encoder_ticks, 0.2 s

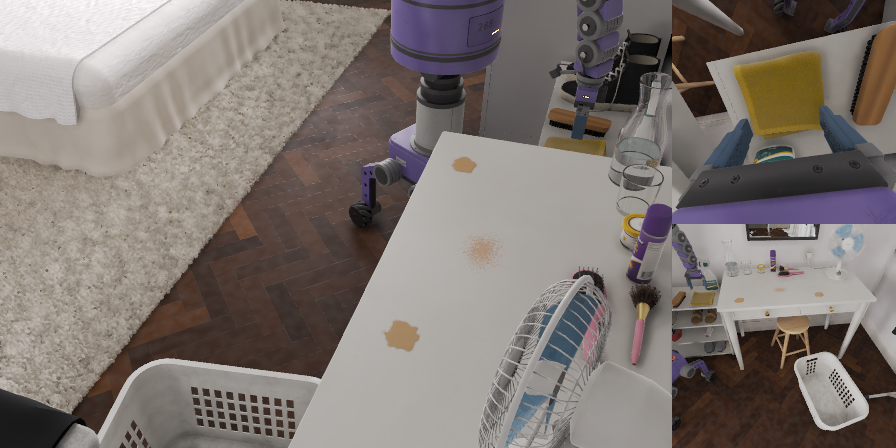R joints 4 23 2 22 -4 8 -33, 547 -51 737, -1 0 -100, -49 87 0, 94. Torso joints 105. Base. Camera 1352 -1473 1678, -62 46 -64, 63 78 -4
2091,2306,2070,2303,2003,2135,1668,94,105,0,0,2048

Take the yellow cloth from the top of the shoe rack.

2089,2314,2072,2298,2003,2133,1666,94,105,0,0,2048
